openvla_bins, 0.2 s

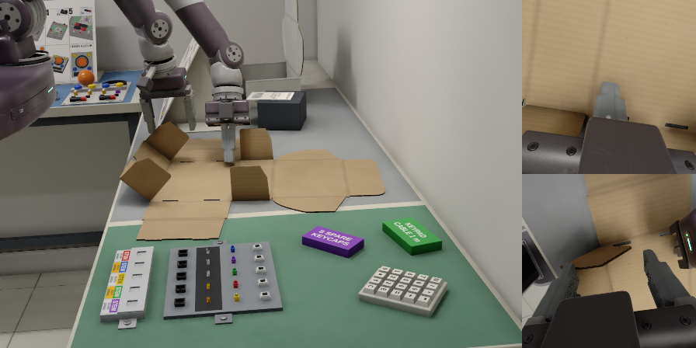R -195 -108 1511, 11 87 48, 99 -6 -12, 80. L -69 -36 1508, 3 100 -8, -100 3 5, 0. Base. Camera 513, -4 -94 -35

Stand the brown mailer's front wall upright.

118 128 125 128 128 128 216 128 128 128 128 128 128 1 128 128 128
